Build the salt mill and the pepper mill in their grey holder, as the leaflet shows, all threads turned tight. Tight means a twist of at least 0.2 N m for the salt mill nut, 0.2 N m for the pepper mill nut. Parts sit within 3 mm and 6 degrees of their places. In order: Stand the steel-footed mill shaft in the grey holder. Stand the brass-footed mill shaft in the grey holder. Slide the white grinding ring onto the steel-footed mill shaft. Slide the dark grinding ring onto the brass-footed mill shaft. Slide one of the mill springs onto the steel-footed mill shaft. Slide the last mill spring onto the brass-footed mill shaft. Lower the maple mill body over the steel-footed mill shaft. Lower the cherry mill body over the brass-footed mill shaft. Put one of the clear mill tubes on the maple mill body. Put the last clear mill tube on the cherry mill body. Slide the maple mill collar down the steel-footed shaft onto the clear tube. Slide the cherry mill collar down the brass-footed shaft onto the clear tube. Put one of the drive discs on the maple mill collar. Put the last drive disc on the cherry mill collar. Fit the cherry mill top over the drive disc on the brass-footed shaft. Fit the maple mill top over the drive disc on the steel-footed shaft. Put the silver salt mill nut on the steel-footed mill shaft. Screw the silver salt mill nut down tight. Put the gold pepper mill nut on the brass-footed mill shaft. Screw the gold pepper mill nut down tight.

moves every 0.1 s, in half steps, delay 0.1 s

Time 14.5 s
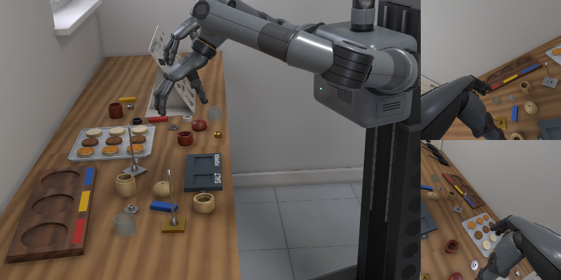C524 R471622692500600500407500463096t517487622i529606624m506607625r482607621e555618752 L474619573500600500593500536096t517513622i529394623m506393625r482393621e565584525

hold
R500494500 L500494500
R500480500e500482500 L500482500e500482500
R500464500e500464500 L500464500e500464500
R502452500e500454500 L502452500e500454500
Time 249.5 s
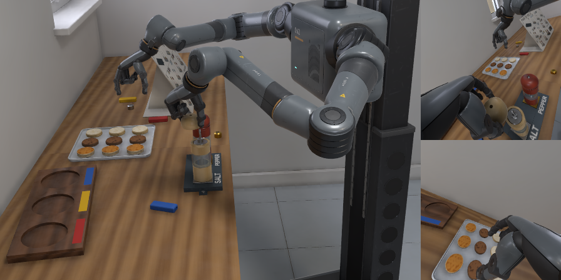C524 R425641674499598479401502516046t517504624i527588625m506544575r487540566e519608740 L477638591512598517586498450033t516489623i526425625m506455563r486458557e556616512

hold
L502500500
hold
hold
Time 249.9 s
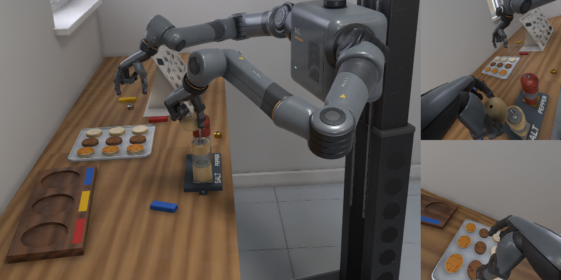C524 R425641674498598479401502516046t517504624i527588625m506544575r487540566e519608740 L477638591512598517586498450033t516489623i526425625m506455563r486458557e556616512

hold
L505502506
L509504513
L514508519
L516510520
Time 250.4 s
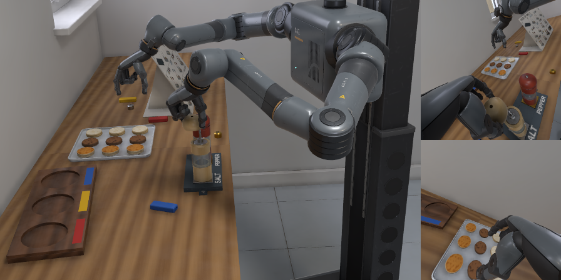C524 R425641674499598479401502516046t517504624i527588625m506544575r487540566e519608740 L478639594512598517586498450033t516489623i526425625m506455563r486458557e556617512

L516510522
L516510522
L512516515
L507520507
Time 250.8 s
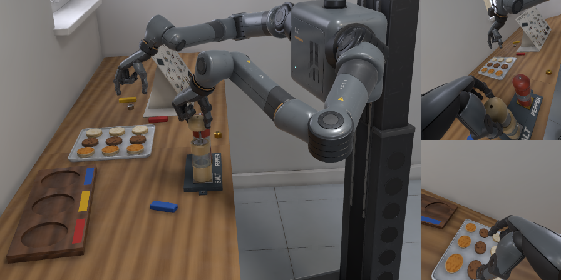C524 R425641674499598479401502516046t517504624i527588625m506544575r487540566e519608740 L482642598512598517586498450033t516489623i526425625m506455563r486458557e556619513

L502518502
L500516500
L500512500
L500510500
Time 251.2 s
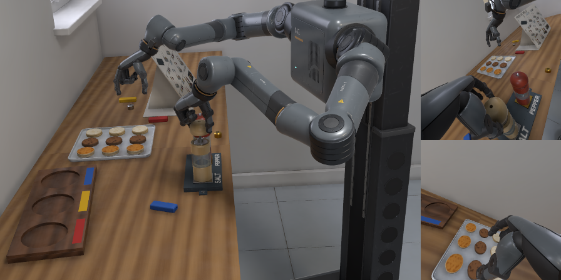C524 R425641674499598479401502516046t517504624i527588625m506544575r487540566e519608740 L482646598512598517586498450033t516489623i526425625m506455563r486458557e557620513

L500508500
hold
L500502500
hold
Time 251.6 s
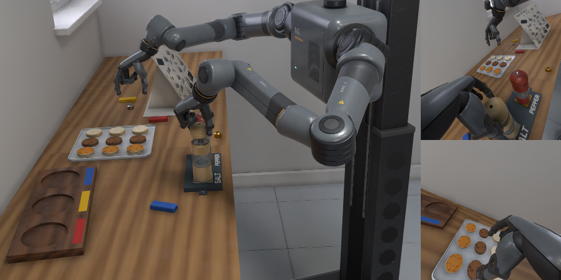C524 R425641674499598479401502516046t517504624i527588625m506544575r487540566e519608740 L482647598512598517586498450033t516489623i526425625m506455563r486458557e557621513

Lt504485499
hold
hold
L502504500
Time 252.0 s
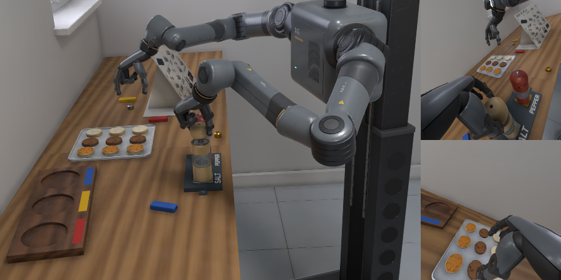C524 R425641674499598479401502516046t517504624i527588625m506544575r487540566e519608740 L482647598512598517586498450033t518489624i526425625m506455563r486458557e557621513

L502510500
L500516500t501486499
L500518500
L500516500
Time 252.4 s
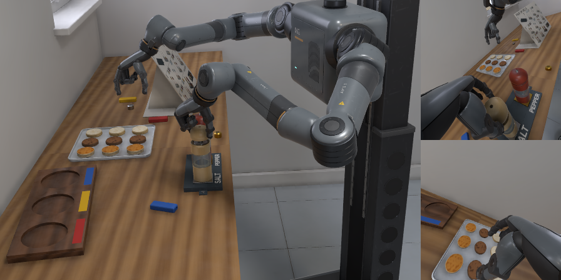C524 R425641674499598479401502516046t517504624i527588625m506544575r487540566e519608740 L482650598512598517586498450033t517489624i526425625m506455563r486458557e558622513

L500514500
L500508500
L500504500
hold
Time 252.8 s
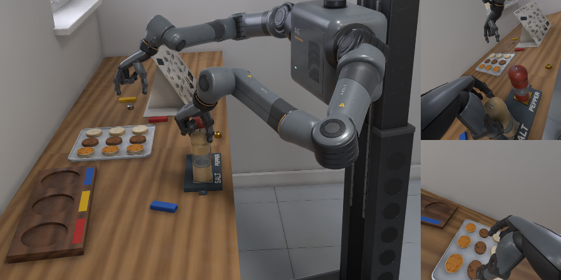C524 R425641674498598479401502516046t517504624i527588625m506544575r487540566e519608740 L482652598512598517586498450033t517489623i526425625m506455563r486458557e559623514

L502502500
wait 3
Rt500498500i500503500m500500504
Rt500493500i501508501m500505522
Rt500487499i501513500m500527542
Rt500486498i501511499m500552543
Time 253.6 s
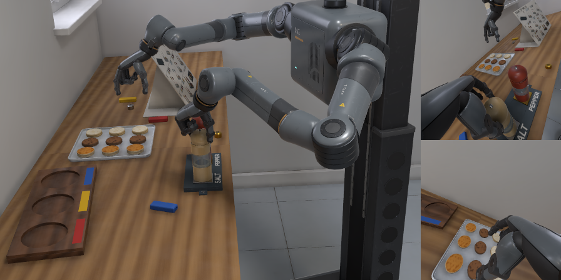C524 R425641674498598479401502516054t517499624i528595626m506545590r487540566e519608740 L482652598512598517586498450033t517489623i526425625m506455563r486458557e559623514

Ri501509498m500552526
Rm500537507
Rm500518499
Rm500508499
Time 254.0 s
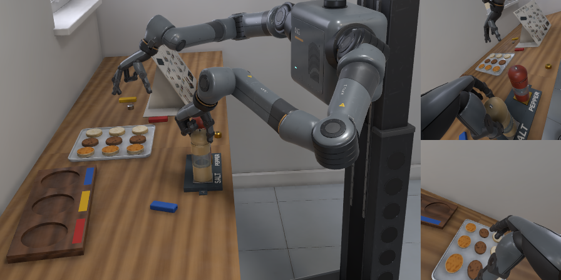C524 R425641674498598479401502516096t517488622i529604624m506602625r487540566e519608740 L482652598512598517586498450033t517489623i526425625m506455563r486458557e559623514

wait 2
L500502500t501491500i499508499
Lt500499500i500501500
Lt500501500i500499500
Lt500501500i500499500
Lt500502500i500498500
Lt500502500i500498500
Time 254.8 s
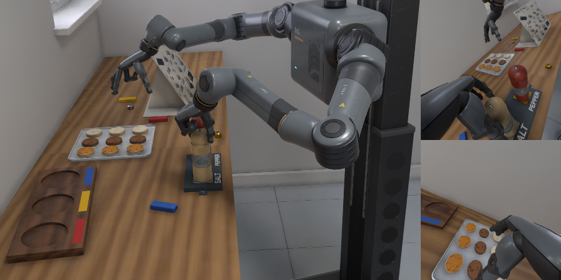C524 R425641674498598479401502516096t517488622i529605624m506607624r487540566e519608740 L482652598512598517586498450036t517491624i526423625m506455563r486458557e559623514

L496494496t500507500i501490500m500501503r500501503
L491484491i501490500m500502507r500501505
L481476476t500503500m500501508r500501505
L474470461498498500500m500500507r500501506
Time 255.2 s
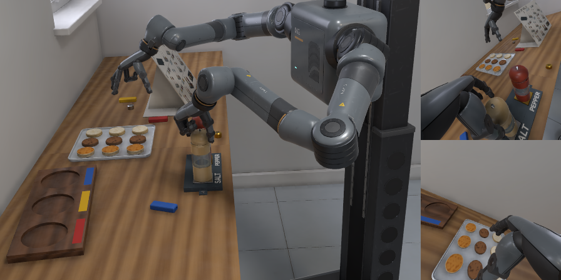C524 R425641674498598479401502516096t517488622i529605624m506607624r487540566e519608740 L480650597512598517586498450046t517497624i527413625m506457568r487459560e558621513

L472472445498492500500t500499500i500499500m500499505r500501505
L475478434500484500500t500499500
L484486425502474500500m500500502r500500502
L491492418500466500500
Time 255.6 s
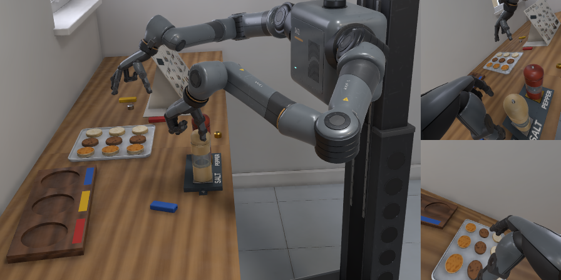C524 R425641674499598479401502516096t517488622i529605624m506607624r487540566e519608740 L475645584511598518590498457046t517497624i527412625m506456574r487460566e562617509

L495494418500464500500e548478477
L496496420500462500500
L495496418498462500500
L495496418498464500500
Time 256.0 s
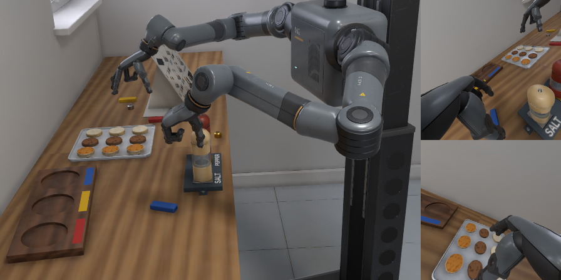C524 R425641674498598479401502516096t517488622i529605624m506607624r487540566e519608740 L473644567505598521599498484046t517497624i527412625m506456575r487460566e572613505

L495494418500464500500
L496496420500462500500
L495496418500462500500
L495496418498464500500
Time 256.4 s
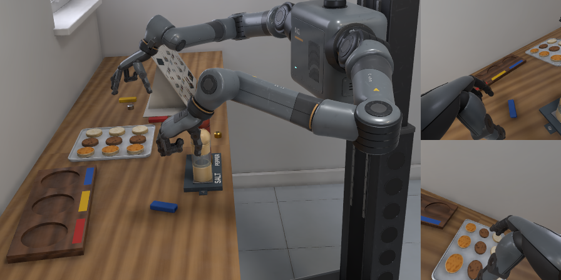C524 R425641674499598479401502516096t517488622i529605624m506607624r487540566e519608740 L472643549499598521599498512046t517497624i527412625m506456575r487460566e579610503

L496496420498464500500
L496494420500462500500
L495494418500462500500
L496496420498464500500
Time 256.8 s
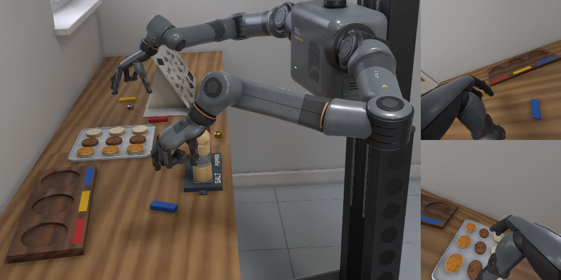C524 R425641674499598479401502516096t517488622i529605624m506607624r487540566e519608740 L471642531494598520592498539046t517496624i527412625m506456575r487460566e583607502

L494496422498464500500
L495496430500468500500
L497496448500476500500e500492498
L499498468498484500500
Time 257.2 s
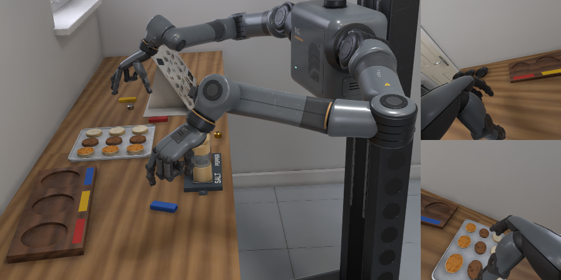C524 R425641674498598479401502516096t517488622i529605624m506607624r487540566e519608740 L469641515489598518580498560046t517496624i527412625m506456575r487460566e583606502

L500498484
hold
L500500500500500500500
hold
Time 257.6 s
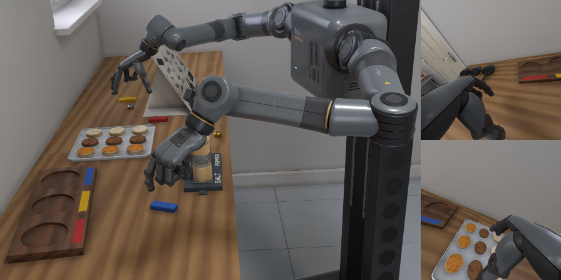C524 R425641674498598479401502516096t517488622i529605624m506607624r487540566e519608740 L469641512488598517577498564046t517496624i527412625m506456575r487460566e583606502

hold
B501500501
B502500508
B504500521
R500500498 L502500498 B506500536
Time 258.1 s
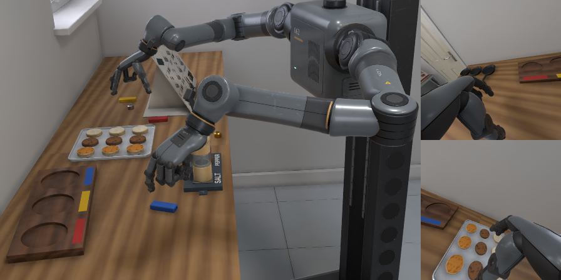C524 R424641670499598479401502514096t517488622i529605624m506607624r487540566e515608738 L471641509488598516575499566046t517496624i527412625m506456575r487460566e585606502

R500500494 B508500548
B510501557
R500500496 L502502496 B511501565
B512501570
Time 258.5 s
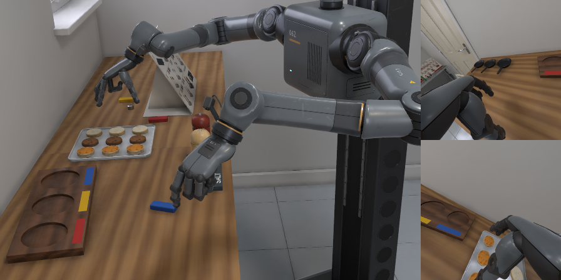C524 R416641640502598479400502498096t517488622i529605624m506607624r487540566e495608723 L490641489485598514564498577046t517496624i527412625m506456575r487460566e603606501

B513501574
R502498498 B514501577
B514501577
R500500498 B514501574
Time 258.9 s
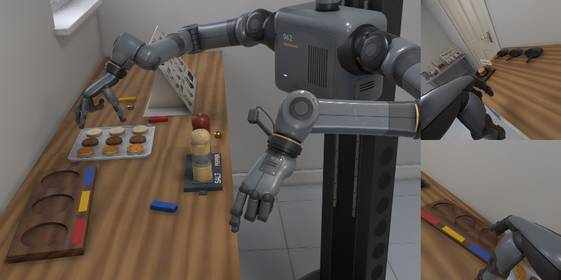C524 R413641598507598480403502476096t517488622i529605624m506607624r487540566e472609696 L519641468482598511545498589046t517496624i527412625m506456575r487460566e627606505

B513501570
B511501562
B509501553
R500498504 B508501543
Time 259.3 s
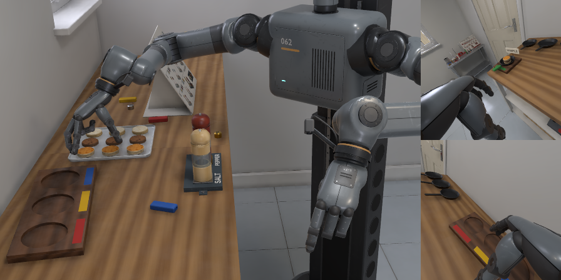C524 R418641562511598482410502457096t517488622i529605624m506607624r487540566e457609670 L547641455481598507526498596046t517496624i527412625m506456575r487460566e647606513

L498498504 B506500531
R498500503 B503500519
L496498502
R498498506
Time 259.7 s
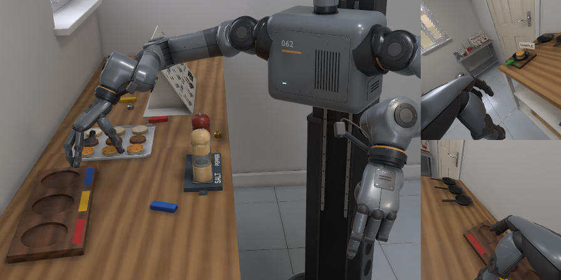C524 R422641551512598483413502451096t517488622i529605624m506607624r487540566e453608661 L557641452480598506520498598046t517496624i527412625m506456575r487460566e653606516

L499498502
hold
hold
hold
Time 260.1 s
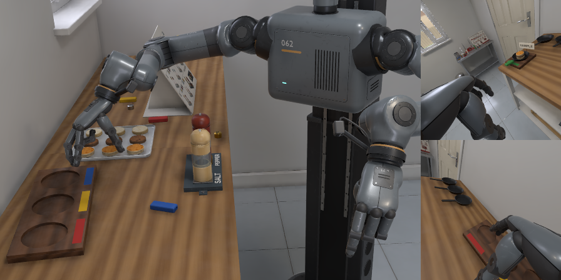C524 R421641552512598483413502452096t517488622i529605624m506607624r487540566e453608662 L557641452480598506520498598046t517496624i527412625m506456575r487460566e652606516

hold
hold
hold
hold
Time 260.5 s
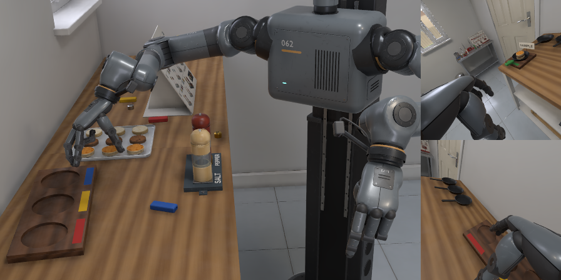C524 R421641552512598483413502452096t517488622i529605624m506607624r487540566e453608662 L557641452480598506520498598046t517496624i527412625m506456575r487460566e652606516

hold
hold
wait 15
R506512516500506500500t500508502i500497501m500497500
R513526535501514498500t500514502i499492501m500491500
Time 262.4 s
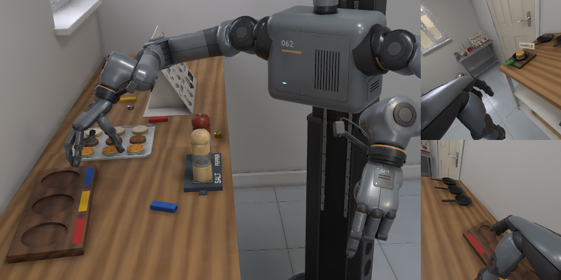C524 R421641552512598483412502452096t517488622i529604624m506607624r487540566e454608663 L557641452480598506520498598046t517496624i527412625m506456575r487460566e652606516

R524540556503522499500t500516501i499489500m500488500
R530552572503528499500t500512500i499491499m500488500
R534560581503530499500t500510499m500488500
R535562582504532498500t500511500i499494499m500488500
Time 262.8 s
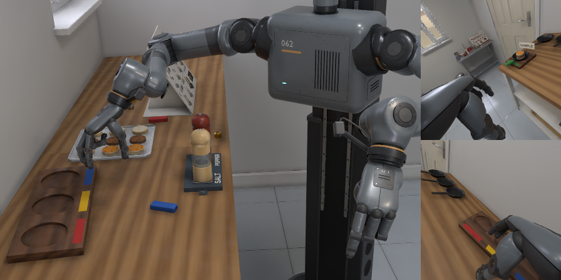C524 R427651565509598482405503468070t517505624i528591625m506593624r487540566e459607675 L557641452480598506520498598046t517496624i527412625m506456575r487460566e652606516

R536562582504532498500t500509500i499489500m500488500e530494550
R533560583504534498500i499487500m500488500e532494551
R525550587504534498500t500503500i499488500m500495500e534494548
R512538593504534498500t500502500i500495500m500495500e537488550
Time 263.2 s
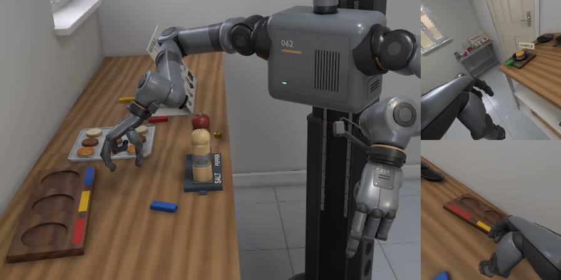C524 R434664583507598482400505493047t517515624i526579625m506578625r487540566e466606686 L557641452480598506520498598046t517496624i527412625m506456575r487460566e652606516

R497524598504536498500t500503500i500497500m500497500e543494551
R487510603506538499500t500503500m500497500e549498553
R483504605507540497500t500501500i500498500m500499500
R480504606505540496500t500506499i500496499m500497499r500500499
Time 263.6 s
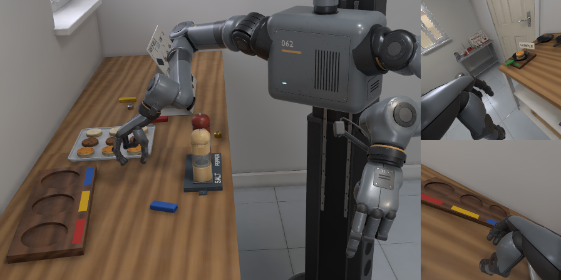C524 R433668604503599483402507520040t517518624i526575625m506575625r487540566e477606697 L557641452480598506520498598046t517496624i527412625m506456575r487460566e652606516

R478504605504538498500t500501500i500499500m500499500r500500501
R478504605506538499500t500505500i500498500m500497500r500500499e556510538
R480504606506540499500t499499500i500502500m500501500r500500501e552506531
R480504606504540498500i500501500m500501500e553516524
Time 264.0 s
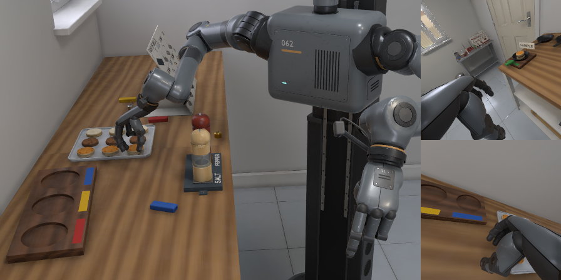C524 R428669627500599485412508547034t517522623i526572624m506572624r487540566e489608706 L557641452480598506520498598046t517496624i527412625m506456575r487460566e652606516

R478504605504538498500e558536518
R479506603504538498500t500499500e552536512
R478506605504538498500e540520509
R476508605505538496500e528508508
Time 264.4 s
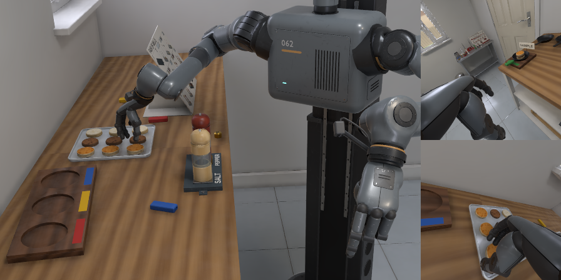C524 R423670650498599487430508571037t517520623i526574624m506574624r487540567e501614709 L557641452480598506520499598046t517496624i527412625m506456575r487460566e652606516

R477508604505538496500e520506506
R477506604504538498500e517504504
R475506605504538498500e511504502
R475506605504536498500e504504500
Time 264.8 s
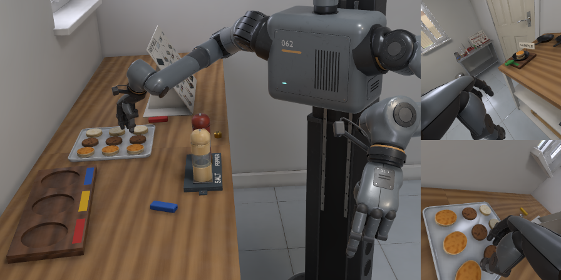C524 R418671673497599490453507588038t517520623i526574624m506574624r487540567e505615710 L557641452480598506520498598046t517496624i527412625m506456575r487460566e652606516

R477506604504536498500e500502500
R479506603504534498500
R485504605504528498500
R493504607504524498500
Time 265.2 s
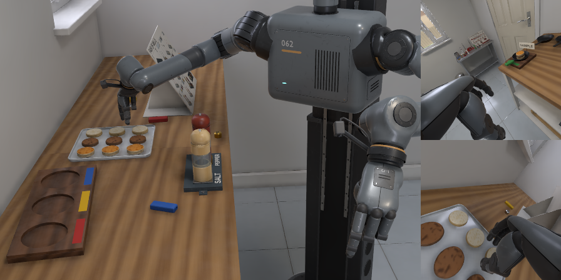C524 R413673696497600493477506597038t517520623i526574624m506574624r487540567e505616710 L557641452480598506520498598046t517496624i527412625m506456575r487460566e652606516

R497502609506520499500e507508500
R498502610506518499500e505514496
R498504608504518498500
R499504606504520498500
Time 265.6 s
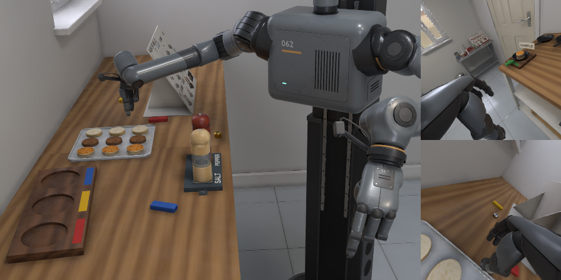C524 R412673720498600496492504600038t517520623i526574624m506574624r487540567e505618710 L557641452480598506520499598046t517496624i527412625m506456575r487460566e652606516

R497502605503518499500
R496502607503518499500
R497504605506518499500
R497504598506516499500
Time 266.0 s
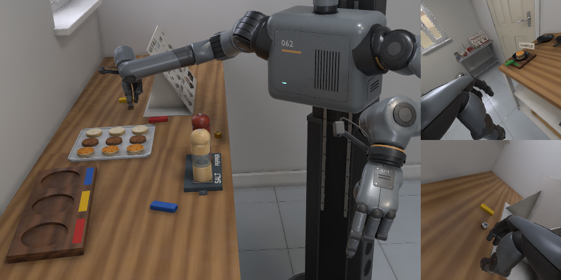C524 R411674743499600497507503600038t517520623i526574624m506574624r487540567e500617708 L557641452480598506520498598046t517496624i527412625m506456575r487460566e652606516

R498508574503512499500
R497510546503508499500
R497510519
R500506504
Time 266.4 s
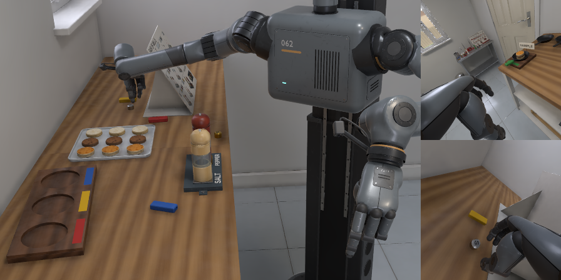C524 R411676757500600499515501599038t517520623i526574624m506574624r487540567e494617706 L557641453480598506520498598046t517496624i527412625m506456575r487460566e652606516

hold
hold
hold
R492508502
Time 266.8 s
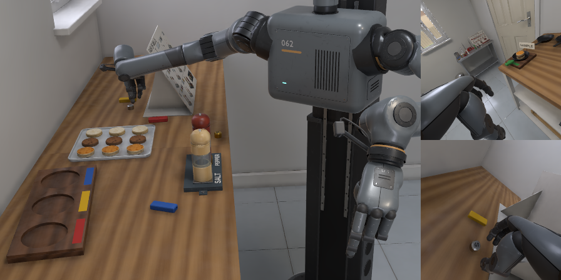C524 R411676757500600500515500599038t517520623i526574624m506574624r487540567e495617706 L557641452480598506520498598046t517496624i527412625m506456575r487460566e652606516

R482514505
R476520508
R475526510
R481528507
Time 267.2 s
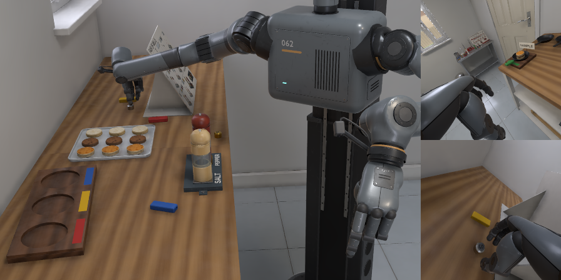C524 R407680759500600500515500599038t517520623i526574624m506574624r487540567e487618701 L557641452480598506520498598046t517496624i527412625m506456575r487460566e652606516

R489526502
R497520501
R500512500
R500506500
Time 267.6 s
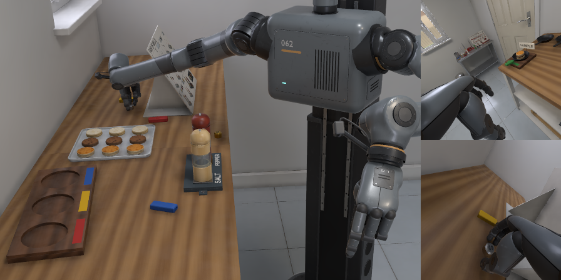C524 R405685760500600500515500599038t517520623i526574624m506574624r487540567e484620698 L557641452480598506520498598046t517496624i527412625m506456575r487460566e652606516

hold
R500500500
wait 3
Rt500505500i500495500m500495500
Rt500511500i499490500m500489500
